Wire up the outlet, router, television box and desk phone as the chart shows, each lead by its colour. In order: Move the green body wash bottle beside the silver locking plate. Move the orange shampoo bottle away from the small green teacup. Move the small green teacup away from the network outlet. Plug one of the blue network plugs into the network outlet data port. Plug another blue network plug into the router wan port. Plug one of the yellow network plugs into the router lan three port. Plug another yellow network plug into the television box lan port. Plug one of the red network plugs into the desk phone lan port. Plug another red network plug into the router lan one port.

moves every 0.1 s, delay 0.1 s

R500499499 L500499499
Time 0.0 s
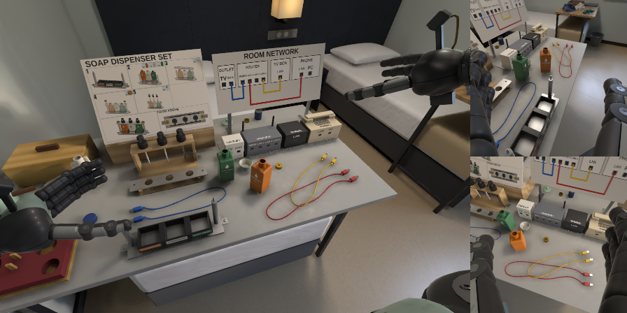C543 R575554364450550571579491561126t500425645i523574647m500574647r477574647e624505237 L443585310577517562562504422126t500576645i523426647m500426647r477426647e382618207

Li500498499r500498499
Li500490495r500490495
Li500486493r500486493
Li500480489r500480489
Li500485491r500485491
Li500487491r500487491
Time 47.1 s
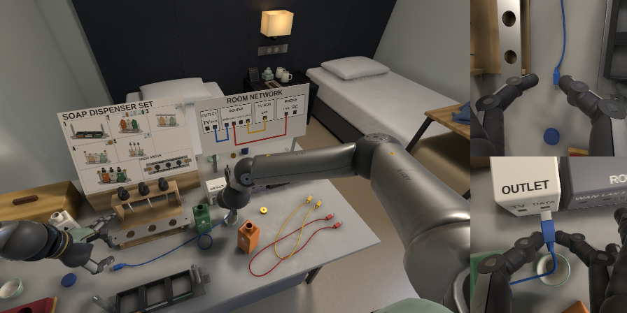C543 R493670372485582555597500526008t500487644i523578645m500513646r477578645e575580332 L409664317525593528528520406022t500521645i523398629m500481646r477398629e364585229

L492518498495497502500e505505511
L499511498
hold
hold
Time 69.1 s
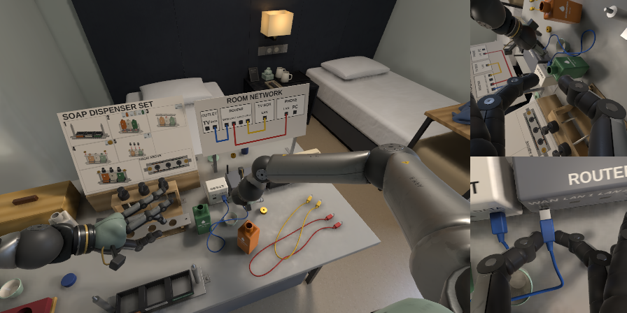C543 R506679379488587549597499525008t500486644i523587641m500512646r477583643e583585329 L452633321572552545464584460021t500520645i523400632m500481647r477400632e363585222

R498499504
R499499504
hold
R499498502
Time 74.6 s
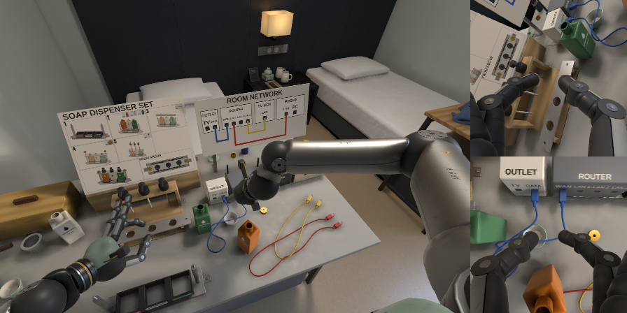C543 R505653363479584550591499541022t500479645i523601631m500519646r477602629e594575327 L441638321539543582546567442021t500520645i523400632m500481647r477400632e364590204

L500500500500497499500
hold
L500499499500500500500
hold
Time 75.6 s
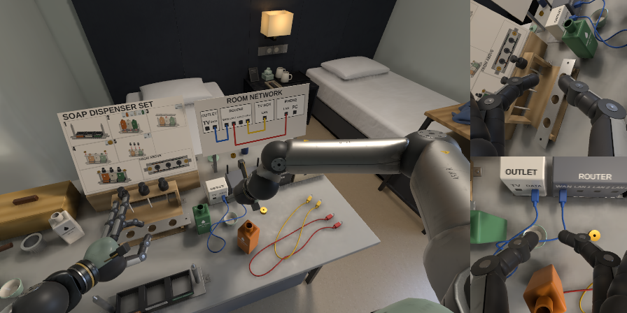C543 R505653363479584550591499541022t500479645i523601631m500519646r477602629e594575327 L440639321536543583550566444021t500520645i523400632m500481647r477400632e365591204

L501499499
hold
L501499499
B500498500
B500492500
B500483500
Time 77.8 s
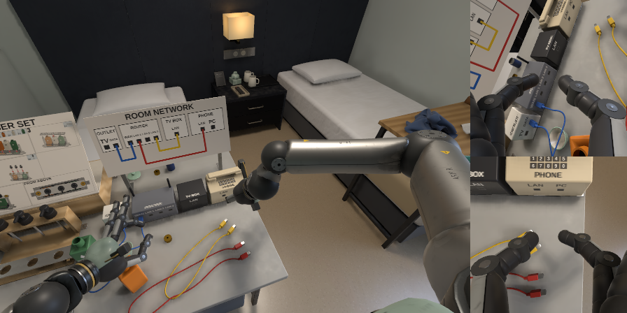C543 R505653363478584550591499541022t500479645i523601631m500519646r477602629e590575326 L440639321536543582550566444021t500520645i523400632m500481647r477400632e362591203

B500462500
B499470500
B499479500
B500488500
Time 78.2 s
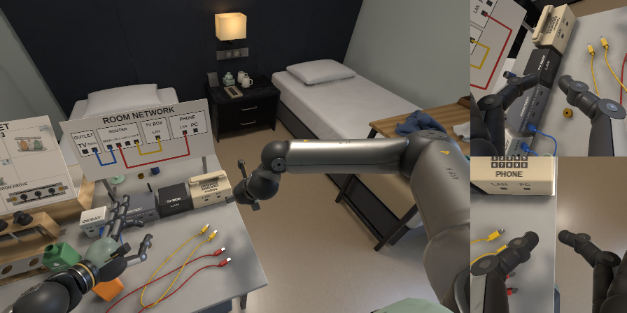C543 R505653363478584549591500541022t500479645i523601631m500519646r477602629e591575326 L440639321536543582550566444021t500520645i523400632m500481647r477400632e363591203

hold
hold
R497499498499502500500 B500500500
R496500496497505500500
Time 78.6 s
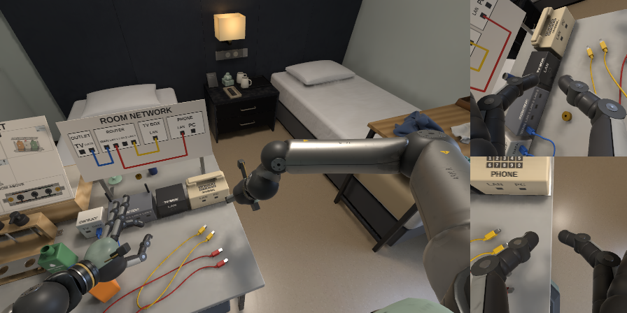C543 R505653363479584550591499540022t500479645i523601631m500519646r477602629e594575327 L441639321536543583550566444021t500520645i523400632m500481647r477400632e365591204

R493501495493510501500
R489502493490514502500
R485503490488517501500e465493515
R483505489487519501500e460486515
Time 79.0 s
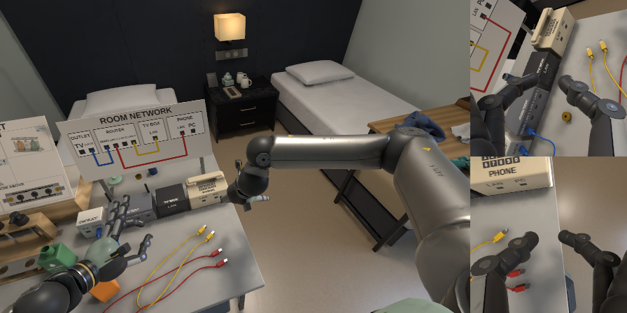C543 R501654360484589542597505525022t500479645i523601631m500519646r477602629e586575330 L440639321536543583550566444021t500520645i523400632m500481647r477400632e365591204

R482505490486521501500e461481514
R483507489486521502500e464484510
R484507490486520502500e467487507
R484509490486520502500e469488505
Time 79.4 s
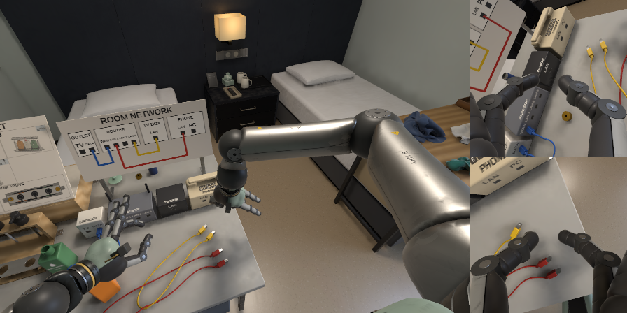C543 R494658355492596526599510493022t500479645i523601631m500519646r477602629e570568336 L441639321536543583550566444021t500520645i523400632m500481647r477400632e365591204

R483511490485521502500e472493503
R482512490485521502500e476504501
R483515489486520502500e481514499
R484518490487519502500e481518498
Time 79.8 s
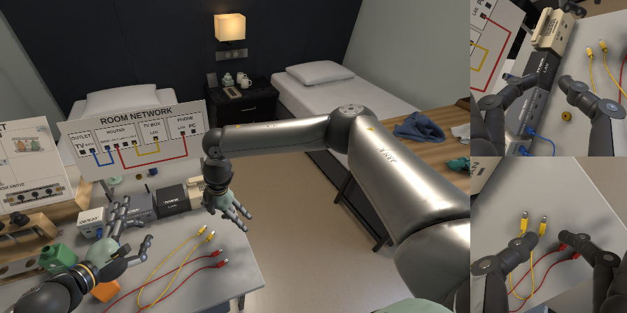C543 R486663351495600506592507461022t500479645i523601631m500519646r477602629e558566337 L441639321536543583550566444021t500520645i523400632m500481647r477400632e365591204

R486522491488518502500
R489524492489515502500
R493520495493509502500
R497514497498504501500
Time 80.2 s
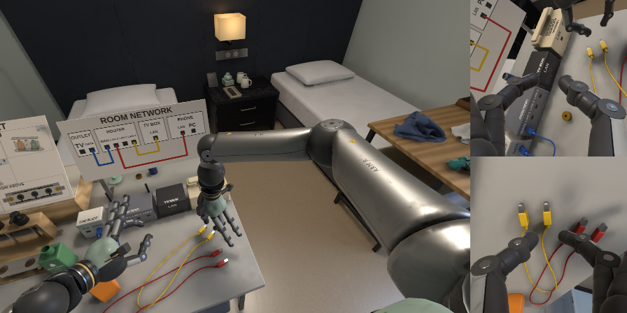C543 R480673347492599490579500439022t500479645i523601631m500519646r477602629e551574336 L441639321536543583550566444021t500520645i523400632m500481647r477400632e365591204

R501507499
R502502499500500501500
hold
R501499499500500500500
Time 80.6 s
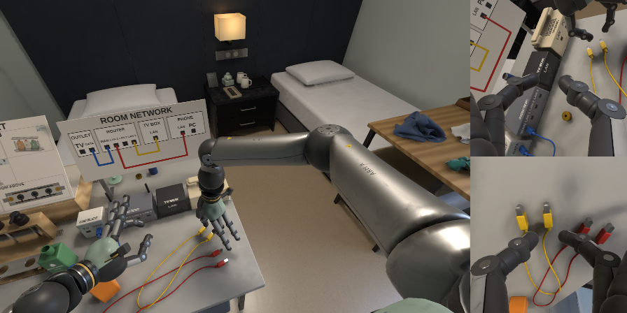C543 R479676347491599489578500437022t500479645i523601631m500519646r477602629e551577335 L441639321536543583550566444021t500520645i523400632m500481647r477400632e365591204

hold
hold
R501501500
R501504500
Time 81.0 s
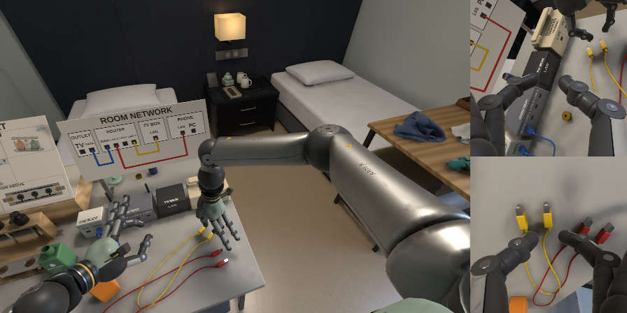C543 R479676347492599489578500437022t500479645i523601631m500519646r477602629e551577335 L441639321536543583550566444021t500520645i523400632m500481647r477400632e365591204

R501505499
R501505499500499500500
R501505500
R500505499
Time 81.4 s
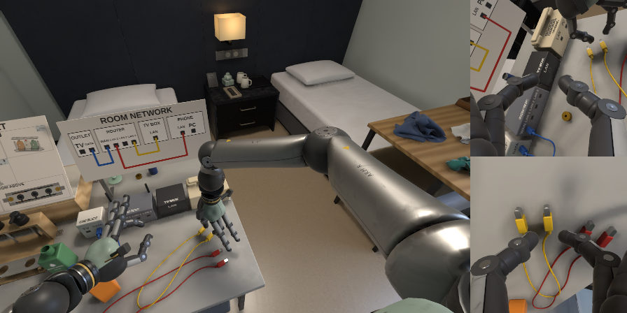C543 R479678347492599489578500438022t500479645i523601631m500519646r477602629e550578335 L441639321536543583550566444021t500520645i523400632m500481647r477400632e365591204

R501505499
R501505499
R501505500
R501505500
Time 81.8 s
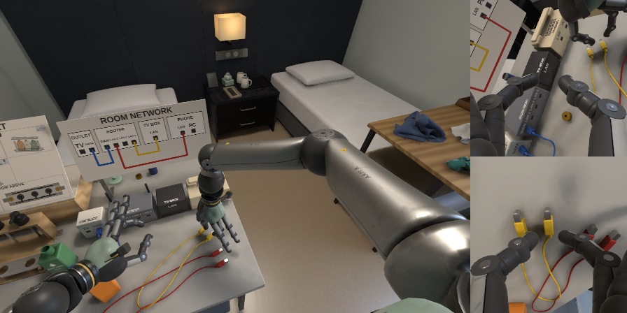C543 R479681347492599489579499438022t500479645i523601631m500519646r477602629e549579334 L441639321536543583550566444021t500520645i523400632m500481647r477400632e365591204

R501505499500499500500
R501505499
R501504500
R501504500
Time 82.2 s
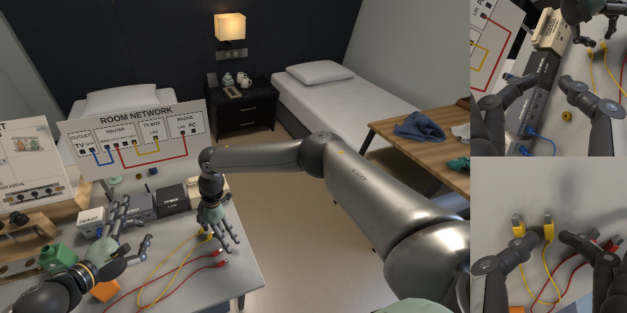C543 R479683347492599489579499439022t500479645i523601631m500519646r477602629e548581334 L441639321536543583550566444021t500520645i523400632m500481647r477400632e365591204

R501505499
R501505499
R501505499
R501505499
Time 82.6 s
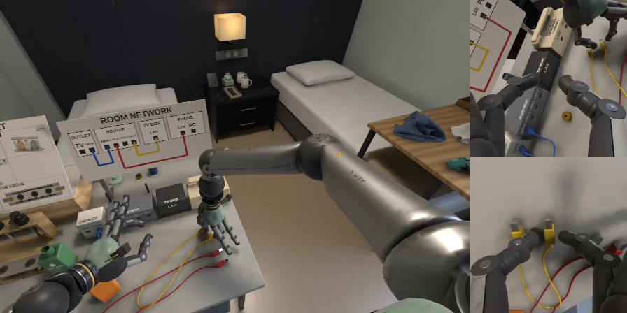C543 R479686347492599489579499439022t500479645i523601631m500519646r477602629e547582334 L441639321536543583550566444021t500520645i523400632m500481647r477400632e365591204

R501505499
R501504499
R501504499
R501505500
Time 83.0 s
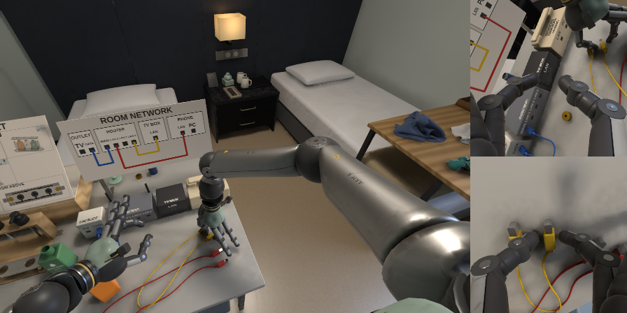C543 R479688347492599489579499439022t500479645i523601631m500519646r477602629e547583333 L441639321536543583550566444021t500520645i523400632m500481647r477400632e365591204

R501499499
hold
R502499500
hold
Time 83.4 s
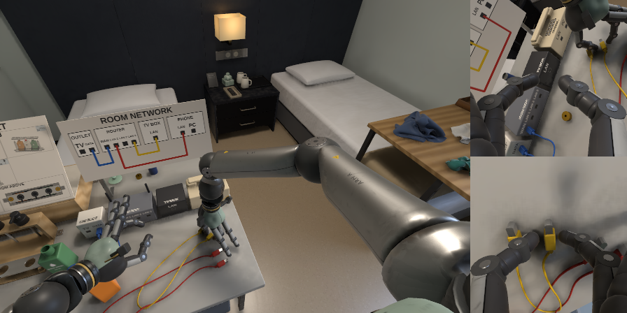C543 R479688347492599489579499439021t500480645i523601631m500519646r477602629e546583333 L441639321536543583550566444021t500520645i523400632m500481647r477400632e365591204

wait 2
Ri500502498
Rt500504500m500496500
hold
Rt500504500i500502498
Rt500504500m500496500
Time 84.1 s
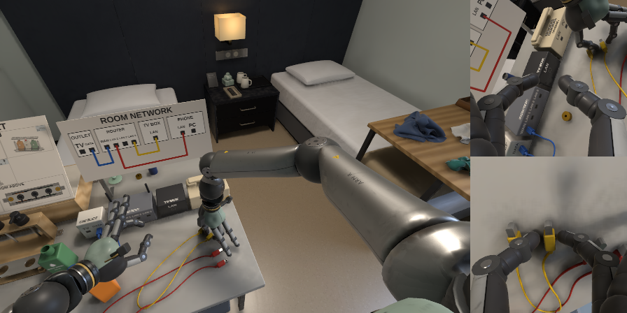C543 R479688347492599489579499439017t500481645i523600631m500517646r477602629e546583333 L441639321536543583550566444021t500520645i523400632m500481647r477400632e365591204

Rt500501500m500498500
Rt500509496i500501499m500485494r500497503
Rt500519491i500498502m500471485r500495505
Rt500526486i500495504m500464477r500494505
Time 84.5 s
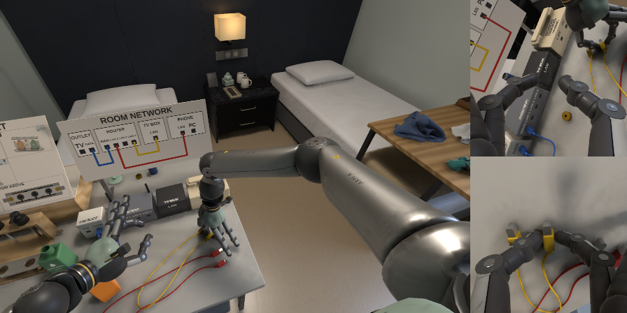C543 R479688347492599489579499439010t500485644i523600632m500512646r477602629e546583333 L441639321536543583550566444021t500520645i523400632m500481647r477400632e365591204

R501495499501500501500i500493505m500466479r500494505 L501500499500499499500
R500490499501499502500t500523488i500493505m500467480r500492506 L501500498499498498500
R497480498502497505500i500493505m500468480r500495504 L502501497498495496500
R494472495503495509500t500522489i500493504m500468481 L502502496497493493500
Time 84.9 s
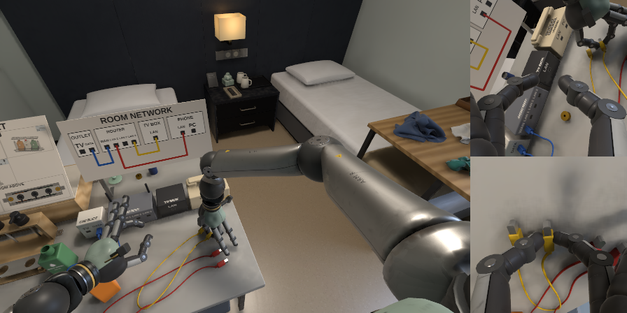C543 R479687347491599490579501439006t500487643i523593637m500511645r477593637e548583333 L441639321536543583552565444021t500520645i523400632m500481647r477400632e365591204

R490470493505493514500 L503505495495490490500
R486472492506490518500t500521489i500496502m500469481r500499500 L503505494494488488500
R484476492507489520500t500521490i500494503m500469482 L503506494494487487500
R484480492508489520500i500494503r500499501 L502507494494486487500
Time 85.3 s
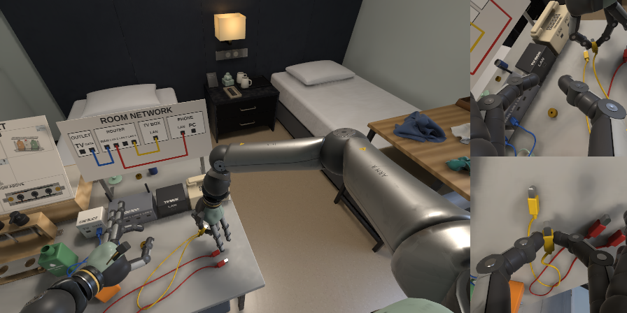C543 R474674345473596495583521449006t500487643i523586641m500511645r477589640e561579335 L441641319530544584568552448021t500520645i523400632m500481647r477400632e367594203

R484484492508489520500t500520490r500495503 L502507494494486487500
R484486491507489521500i500496502m500470482 L502506495494486486500
R483488492507489521500i500497501m500470483r500498501 L502507495493486486500
R483490492507489521500m500471483r500499501 L502508495493486487500
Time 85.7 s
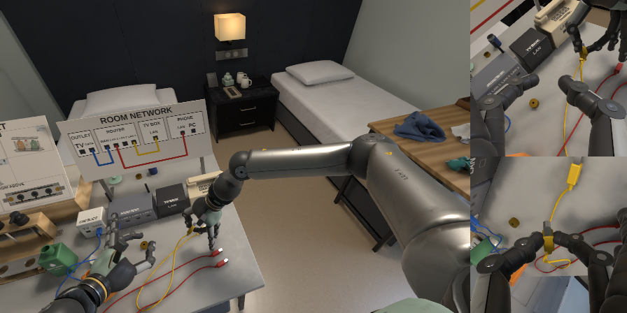C543 R465667342446584498580550467006t500487644i523580644m500511645r477585642e574581332 L441644317522547586586532460021t500520645i523400632m500481647r477400632e369599202

R483492492508489521500 L502508496494486487500
R483494492508489521500 L502508496494486486500
R484496492508489521500t500519491r500503498 L502508497493486486500
R484497492508490522500 L502509498493486487500
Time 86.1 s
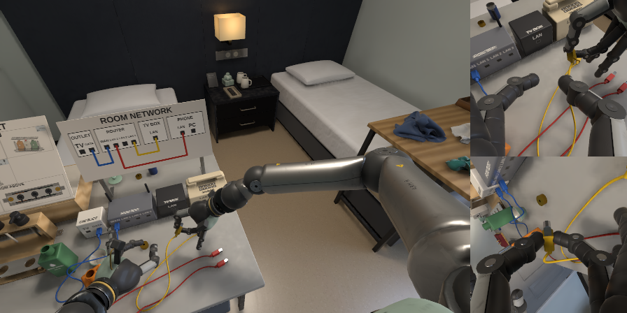C543 R457663338424565496565575486006t500487643i523578645m500511645r477585643e581588328 L442648315515551585597509478021t500520645i523400632m500481647r477400632e372604202

R483498492507490521500 L502510499494487487500
R482500492507489521500 L502510500494487487500e506510506
R484501493507490519500 L501510502495488489500e506509508
R487503494506492516500 L502511505496490491500
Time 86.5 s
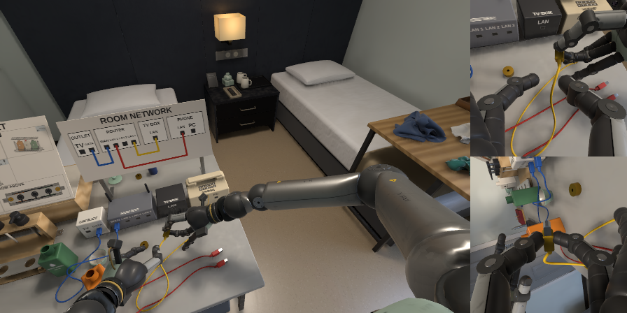C543 R449661335409540488539592504007t500487644i523578645m500511645r477586642e580597324 L442652315509557581599488498021t500520645i523400632m500481647r477400632e375609203

R490502496504494512500m500472484 L502509505497494494500
R494501496503496508500 L502506505498497497500
R498500498 L501503503
hold
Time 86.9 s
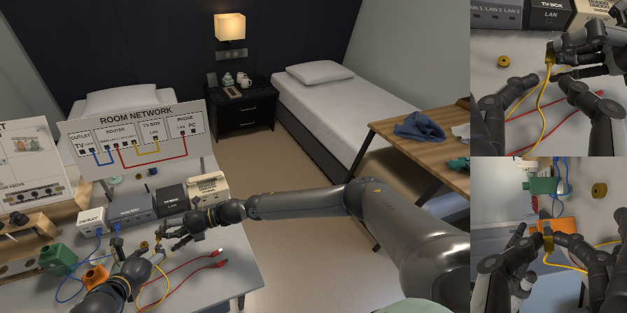C543 R444662333405523481521597514007t500487644i523578645m500511645r477586642e575603322 L442657318506561579597478509021t500520645i523400632m500481647r477400632e378612206

hold
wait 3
R500499500
hold
hold
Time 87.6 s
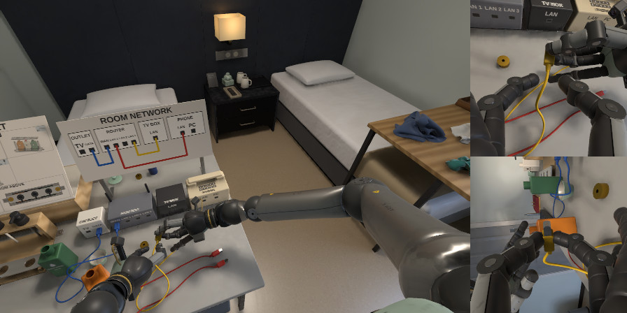C543 R444662333404523481520597514007t500487644i523578645m500511645r477586642e574603322 L442657318506561579597478509021t500520645i523400632m500481647r477400632e378613206

L501500502
L501502505500500501500
L501504510501500502500
L501506514501500502500
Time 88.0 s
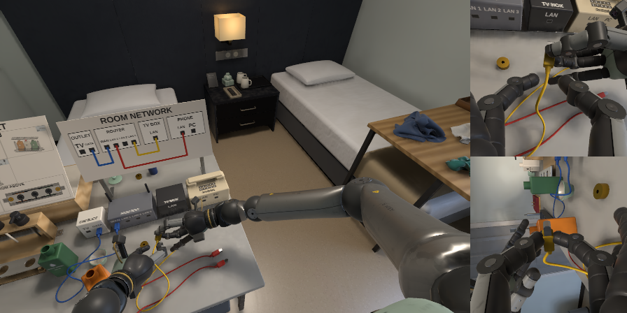C543 R444662333404523481520597514007t500487644i523578645m500511645r477586642e574603322 L442658320506561579597479509021t500520645i523400632m500481647r477400632e378613207

L501508515501500502500
L501508514500500502500
R501499499 L501506510
L501503506
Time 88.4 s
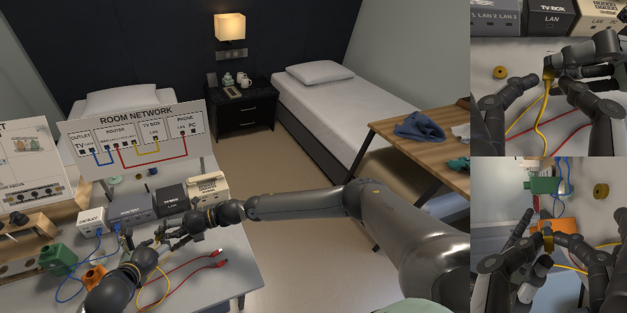C543 R444662333404523481520597514007t500487644i523578645m500511645r477586642e574603322 L443661326504560580598482509021t500520645i523400632m500481647r477400632e382617211

L501502502
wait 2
Lt500499500i500497497m500502500r500497497
Lt500495500m500505500
hold
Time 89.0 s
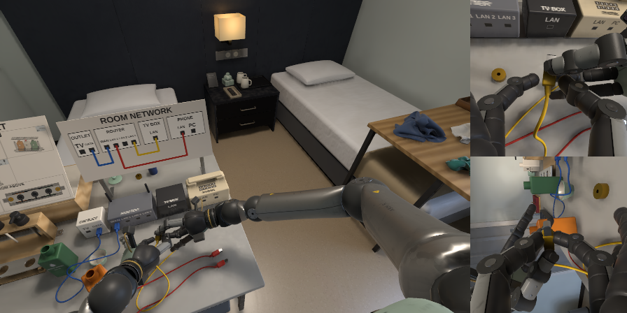C543 R444662333404523481520597514007t500487644i523578645m500511645r477586642e574603322 L443662328504560580598482509021t500520645i523400632m500482647r477400632e383618212

Li500497497m500505500
Lt500495500m500505500
Lt500499500m500502500
Lt500489495i500498498m500517492r500498498
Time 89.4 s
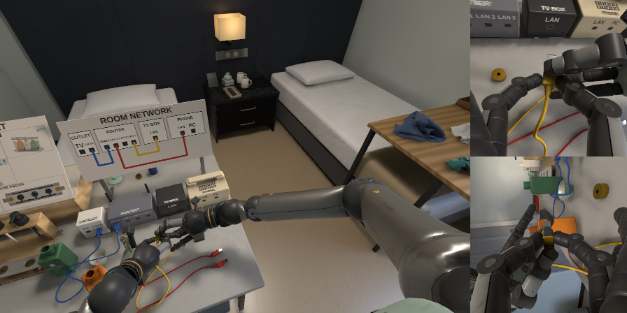C543 R444662333404523481520597514007t500487644i523578645m500511645r477586642e574603322 L443662328504560580598482509013t500516645i523401632m500486647r477401632e383618212

Lt500479489i500501501m500532481r500501501
Lt500472484i500504503m500541472r500504503
Li500506504m500539473r500506505
Li500506504m500540473r500506505
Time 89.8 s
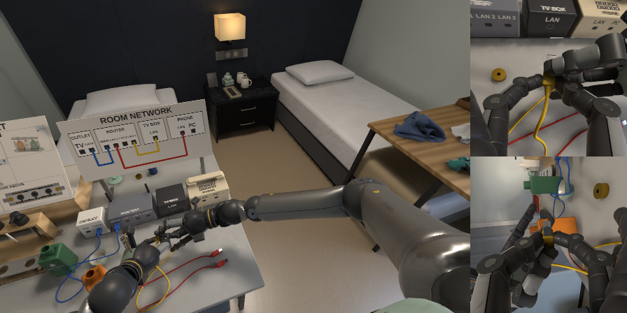C543 R444662333404523481520597514007t500487644i523578645m500511645r477586642e574603322 L443662328504560580598482509009t500514644i523403634m500488646r477403634e383618212

Li500507504r500507505
Li500507504r500504503
Li500507504
Li500507504
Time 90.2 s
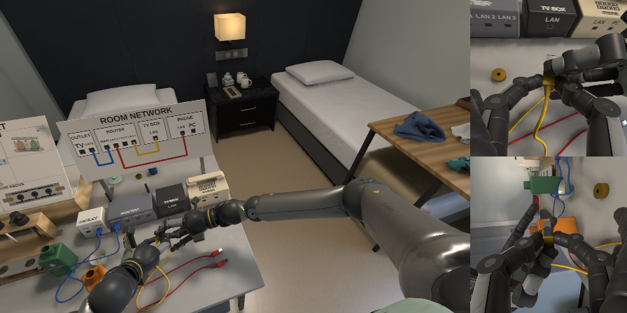C543 R444662333404523481520597514007t500487644i523578645m500511645r477586642e574603322 L443662328504560580598482509008t500514644i523411639m500488646r477411640e383618212

L500499498i500507504r500500499
L500498498i500507503
hold
Li500503501r500506503
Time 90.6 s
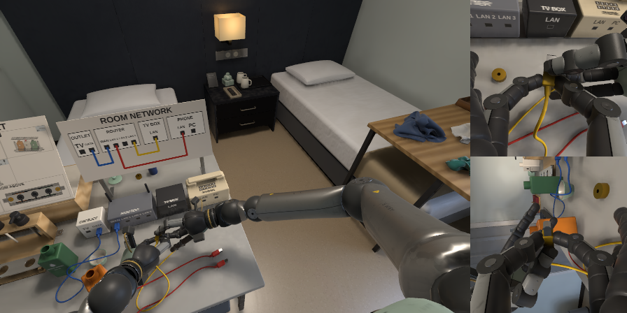C543 R444662333404523481520597514007t500486644i523578645m500511645r477586642e574603322 L442662327504560580598482509008t500514644i523419644m500488646r477412640e383618212

hold
Lr500507504
Rt500510496m500485493r500501499 Lr500506503
Rt500501500m500499500r500501500
